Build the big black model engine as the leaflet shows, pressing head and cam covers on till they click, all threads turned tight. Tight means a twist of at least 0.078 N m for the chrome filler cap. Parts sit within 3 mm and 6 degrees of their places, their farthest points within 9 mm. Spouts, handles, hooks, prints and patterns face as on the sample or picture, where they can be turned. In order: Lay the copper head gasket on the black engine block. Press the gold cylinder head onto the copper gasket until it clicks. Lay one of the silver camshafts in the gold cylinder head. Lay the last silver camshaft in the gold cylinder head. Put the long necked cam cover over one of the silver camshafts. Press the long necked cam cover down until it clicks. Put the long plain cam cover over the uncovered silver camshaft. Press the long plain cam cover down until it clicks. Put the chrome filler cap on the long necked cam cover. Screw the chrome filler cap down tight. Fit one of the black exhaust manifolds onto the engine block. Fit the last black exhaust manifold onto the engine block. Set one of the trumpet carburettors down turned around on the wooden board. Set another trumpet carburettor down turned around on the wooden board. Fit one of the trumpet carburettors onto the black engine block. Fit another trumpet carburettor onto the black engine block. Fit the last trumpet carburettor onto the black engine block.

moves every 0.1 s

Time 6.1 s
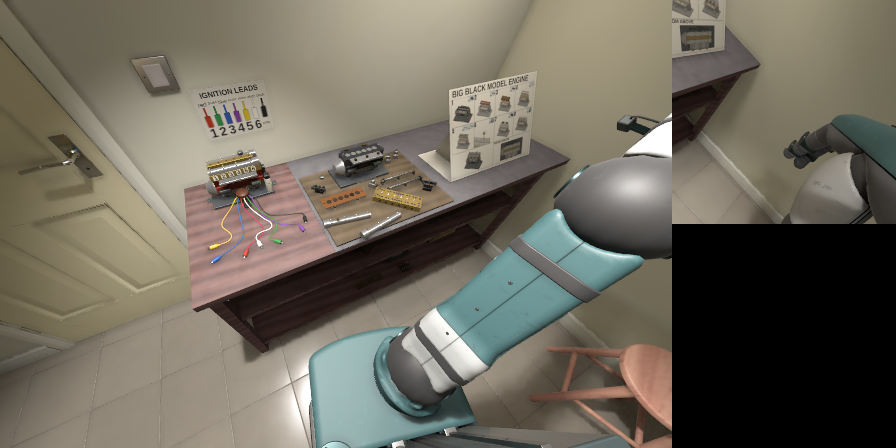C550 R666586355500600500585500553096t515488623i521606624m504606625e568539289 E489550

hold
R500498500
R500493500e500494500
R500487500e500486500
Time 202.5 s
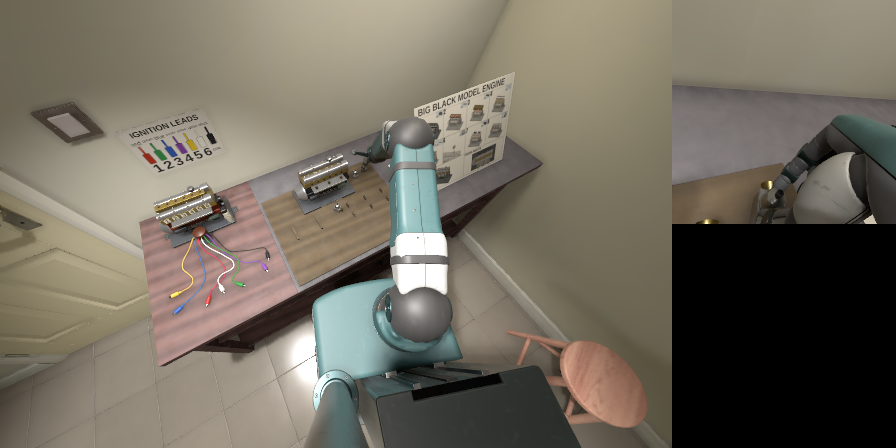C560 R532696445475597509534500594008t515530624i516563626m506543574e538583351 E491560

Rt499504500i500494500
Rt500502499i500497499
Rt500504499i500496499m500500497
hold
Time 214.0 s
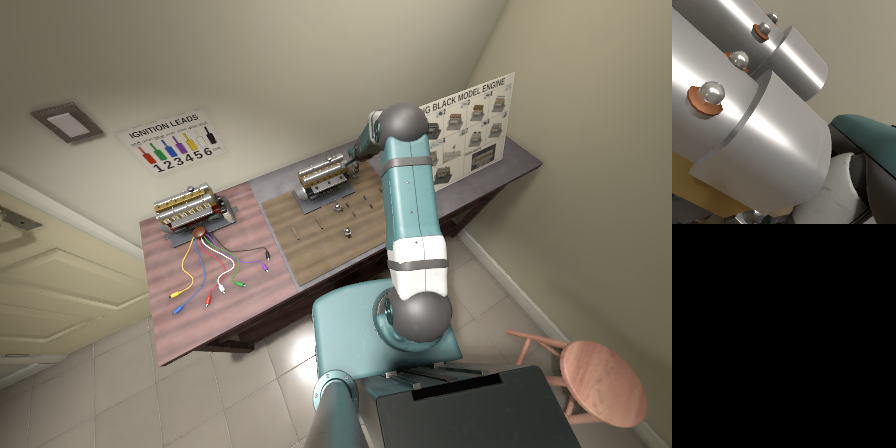C560 R520690434512599503475500597019t516523624i516571625m506543574e530573346 E491560

R503518500
R502512500
R501507500
hold
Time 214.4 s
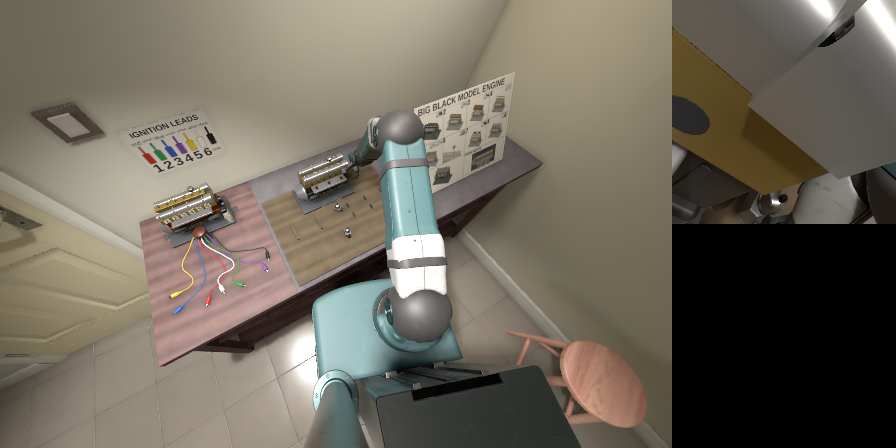C560 R521696435512599503475500597019t516523624i516571625m506543574e530577348 E491560

R500500499500500500500
Rt500505500i500496500
R500500500
Ri499496500
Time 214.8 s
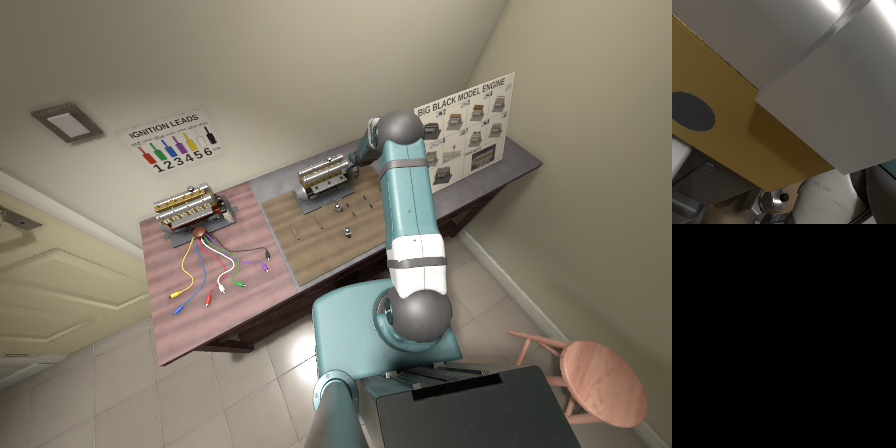C560 R521696434512599503475500597014t516526624i516568625m506543574e530577348 E491560

Rt499504500i499496500
Rt500504500i500495500
Rt499504500i500495500
Rt500504500i501495500
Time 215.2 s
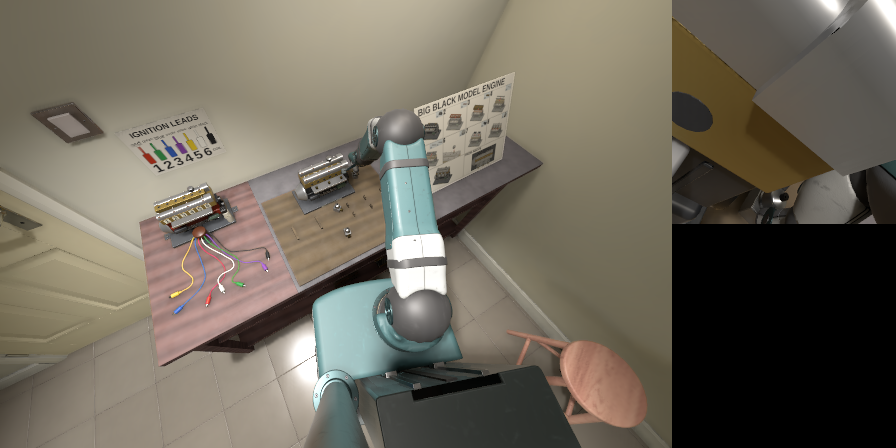C560 R521696434512599503475500597008t515530624i515563626m506543574e530577348 E491560

Rt499500500i500499500
Rt501503499i501496499m500500499
Rm500500497
Rt501506499i501495499
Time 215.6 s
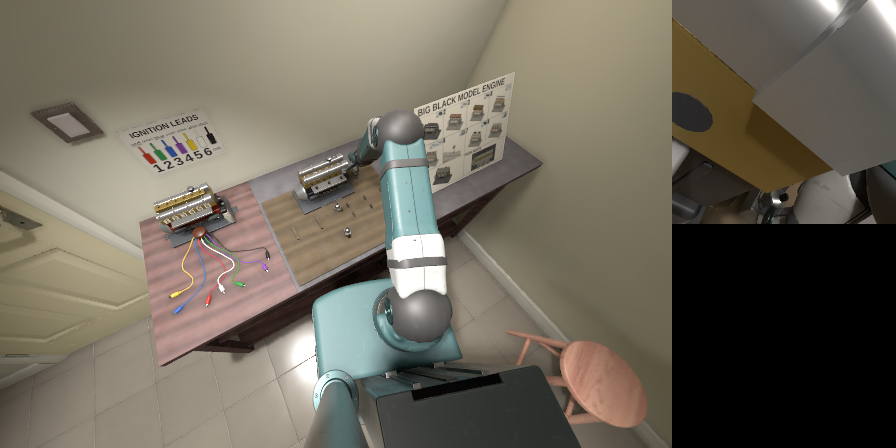C560 R521696434512599503475500597007t515531624i516562626m506543573e530577348 E491560

Rt500505499m500500497
Ri500496499m500500497
Rm500500497
hold
R500499500
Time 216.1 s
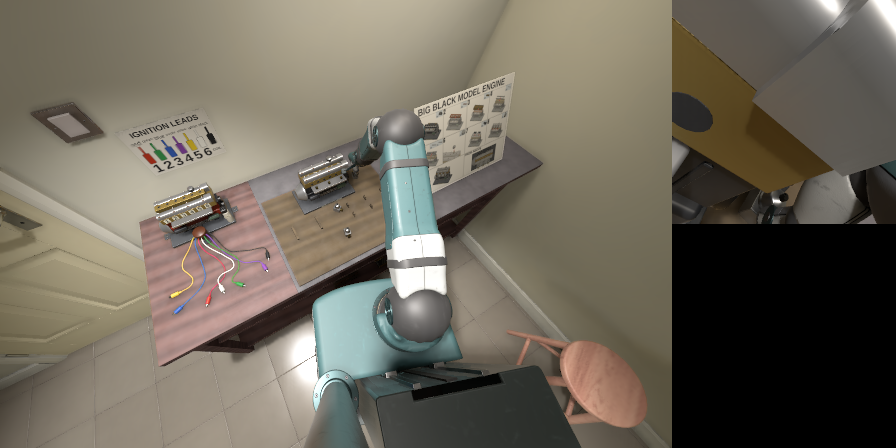C560 R521696434512599503475500597006t515531624i515562626m506544569e530577348 E491560

R500495500
R500490500
R500481500
R500471500
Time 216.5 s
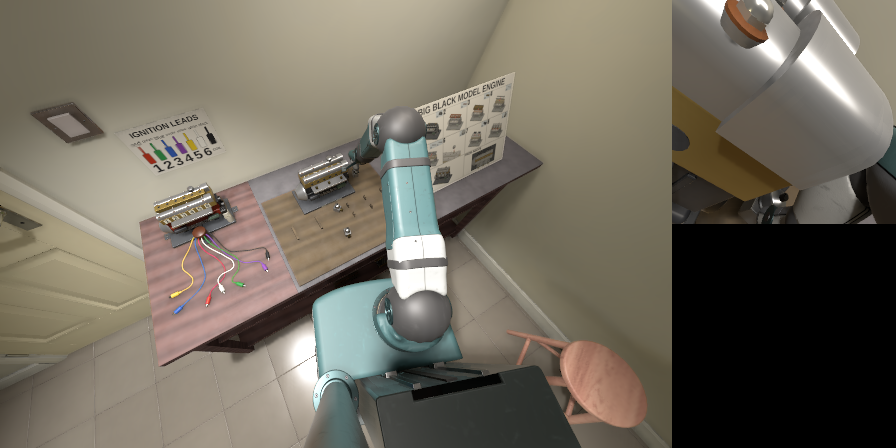C560 R521692434512599503475500597006t515531624i515562626m506544569e530574347 E491560

R501457498499502501500
R502448496497506504500
R505447492493513508500
R507452487489520512500
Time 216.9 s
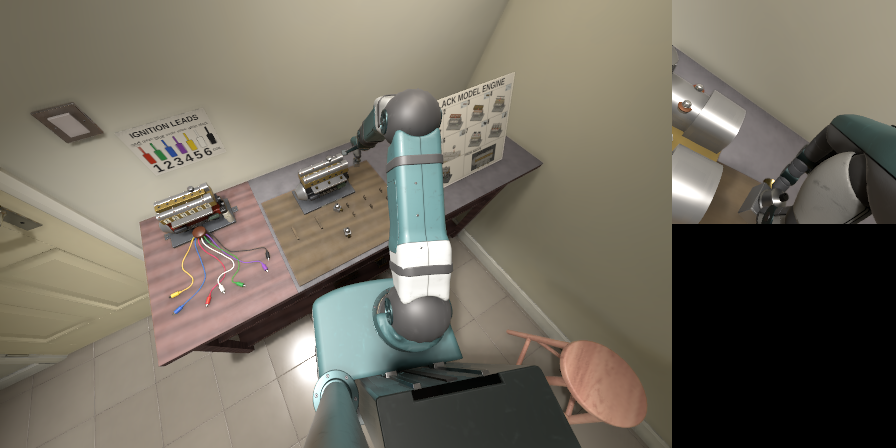C560 R521673433506600498484503599006t515531624i515562626m506544569e532562339 E491560

R508463483487525514500
R509475481487528514500
R509485481486529513500
R509491481486530512500
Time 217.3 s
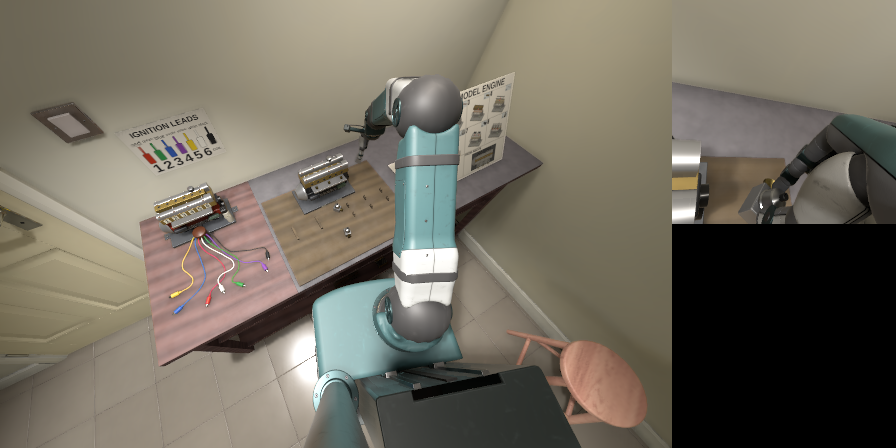C560 R523661424482597482520522596006t515531624i515562626m506544569e534554333 E491560

R509496480486531511500
R509499479486532510500
R508500478487532509500
R507500478487532507500
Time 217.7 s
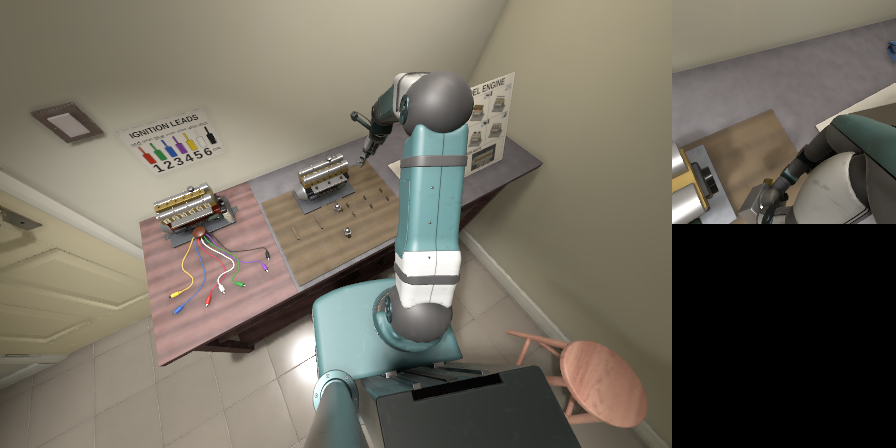C560 R526659415459588478554544572006t515531624i515562626m506544569e536551331 E491560

R507501478486532506500
R508501478486532505500
R507501477487533503500
R506502477487533502500
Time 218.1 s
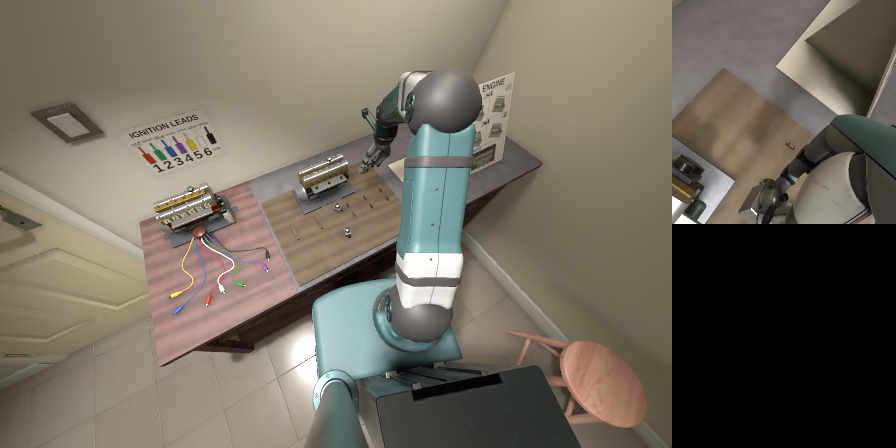C560 R528659406443581485575558531006t515531624i515562626m506544569e537550329 E491560

R505505476486533500500
R505507477486532499500
R504509476486532497500
R504510476486532495500
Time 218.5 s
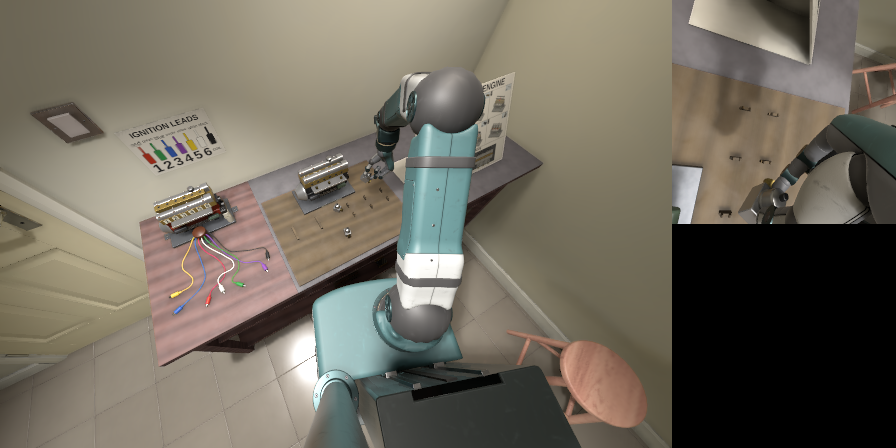C560 R530662397440580498579558481006t515531624i515562626m506544569e538549329 E491560

R503513476486531494500
R502516476486531492500
R501519477486531490500
R501521477486530489500
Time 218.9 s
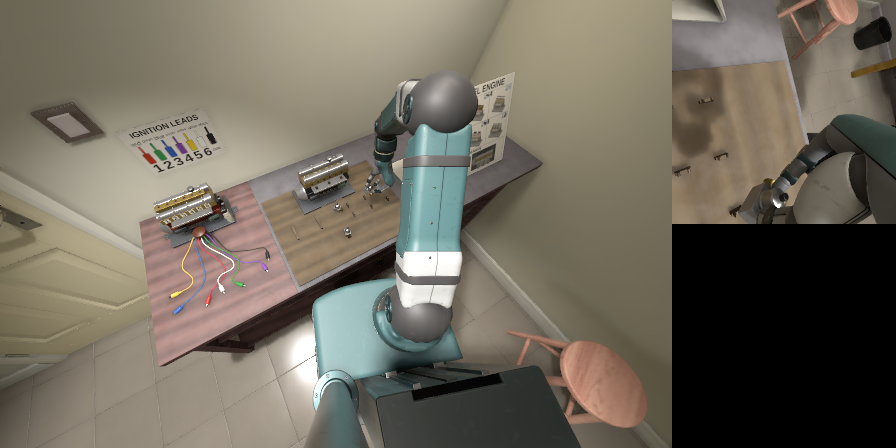C560 R532669387451587506566542437006t515531624i515562626m506544569e537552332 E491560

R501526477486529487500
R501529477486528485500
R501532478486527484500t501504499
R501533479487525483500
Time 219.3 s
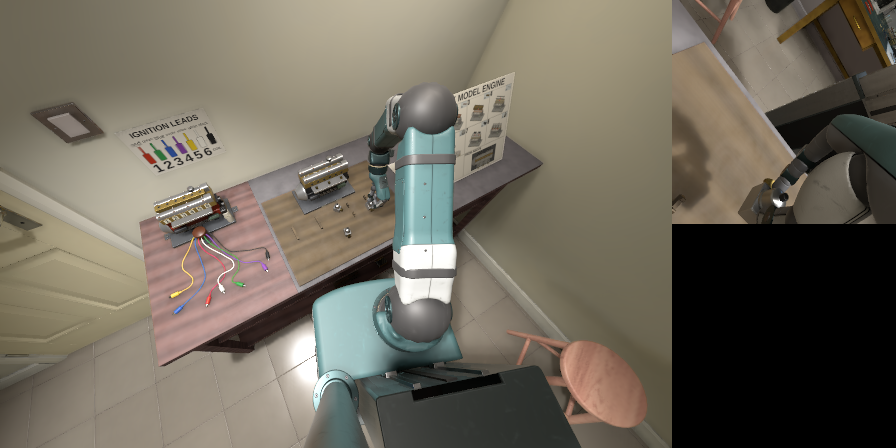C560 R533681377472596504540515409006t515531624i515562626m506544569e535561339 E491560

R500527483490519486500
R500520488493513489500
R500510494496507494500
hold
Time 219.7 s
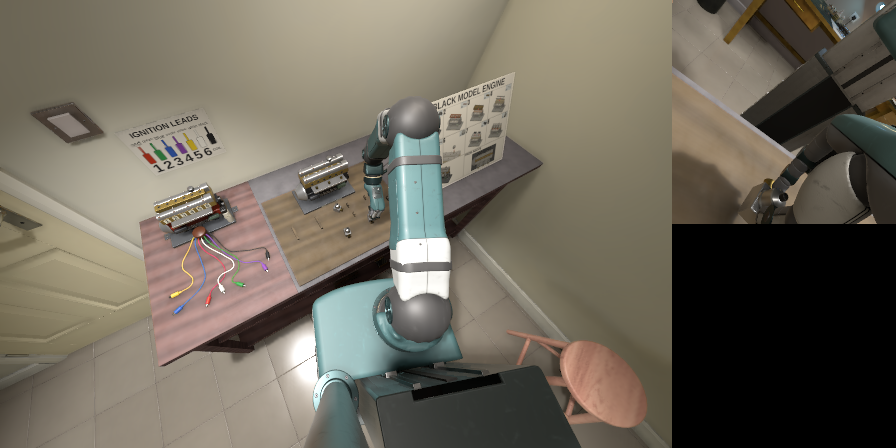C560 R534690372488599497521500402006t516531624i515562626m506544569e533569344 E491560

hold
hold
hold
R499506500
R497512499500499500500
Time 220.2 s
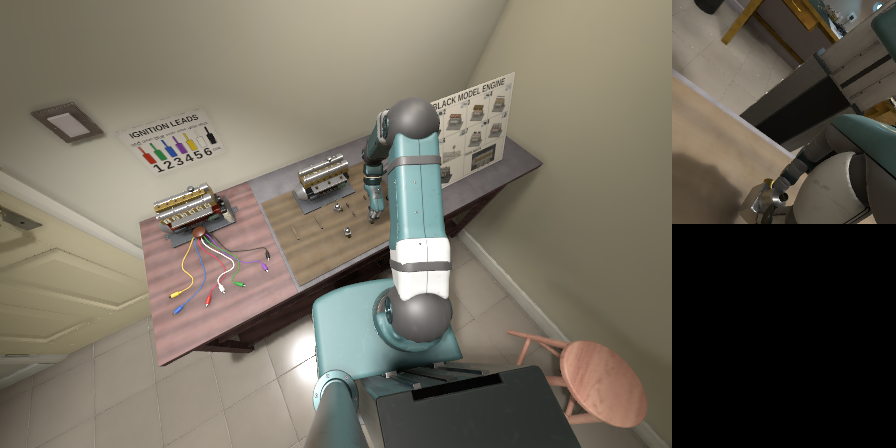C560 R534690372488599497521500402006t516531624i515562626m506544569e533569345 E491560

R497512498
R498509499
R499508499
R500507500
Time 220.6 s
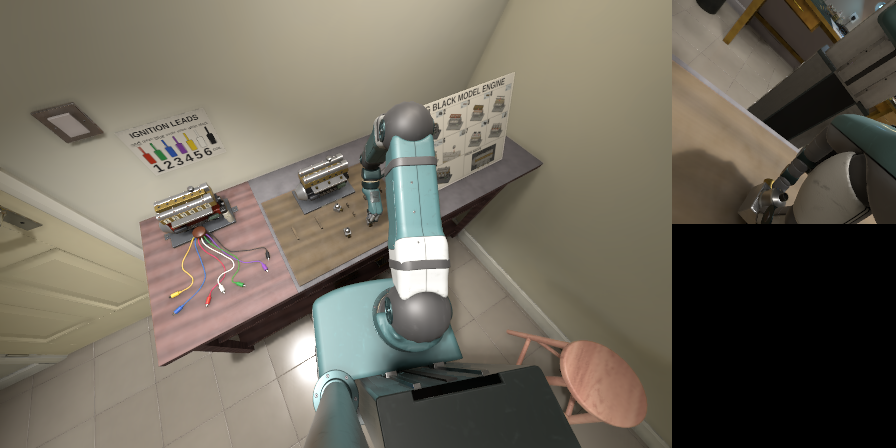C560 R533695371488599497522499402006t516531624i515562626m506544569e532572346 E491560

R500505500
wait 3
Rt500502500i500498500
Rt500499500i500499500
Rt500498500i500502500
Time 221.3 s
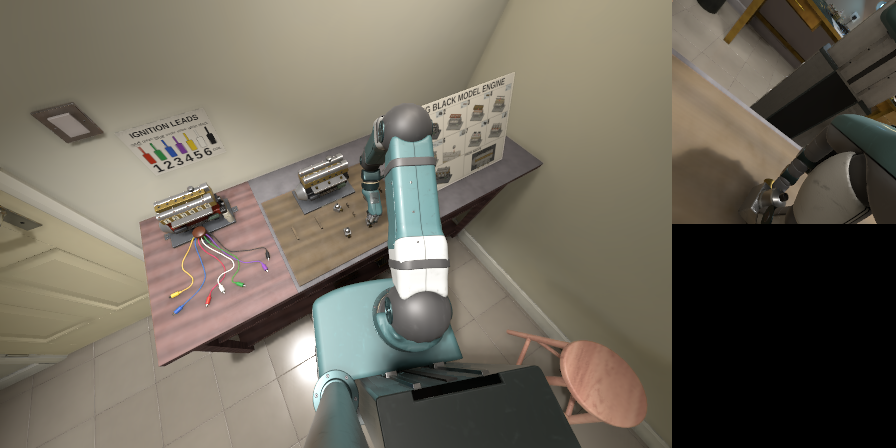C560 R533696371488599497522500402007t516531625i515562626m506544569e532573346 E491560

Rt500496500i500504500
Rt500492500i500509500m500500502
Rt500493500
Rt500496500m500500502
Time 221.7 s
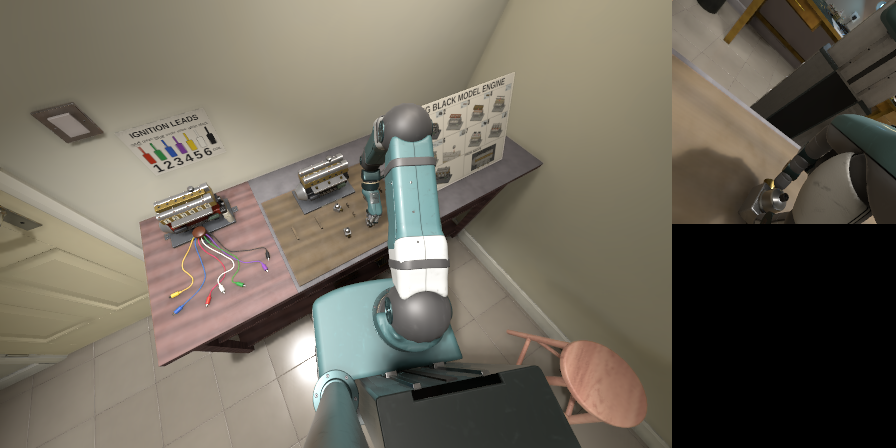C560 R533696371488599497522500402017t515524625i515569626m506544570e532573346 E491560

Ri500501500m500500502
Rm500500502
Rm500500502
R501493500m500500502
R502483500m500500502
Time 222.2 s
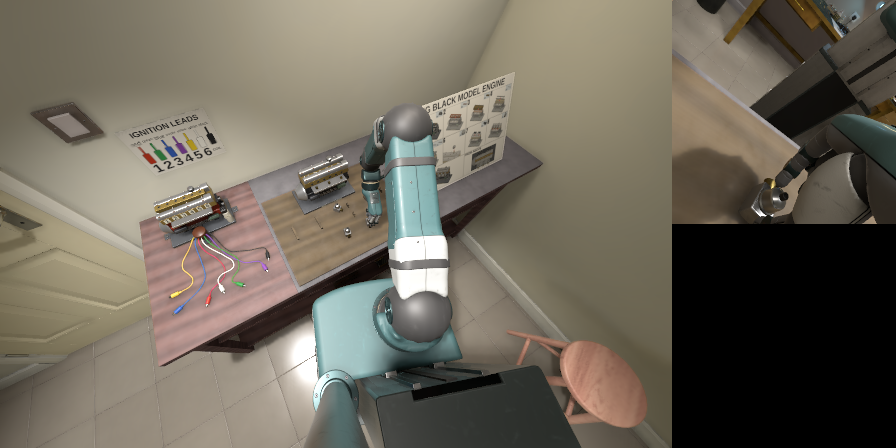C560 R533695371488599497522500402019t515523625i515571626m506543573e533572346 E491560

R503475501
R503473501500501500500
R502480500
R501490500
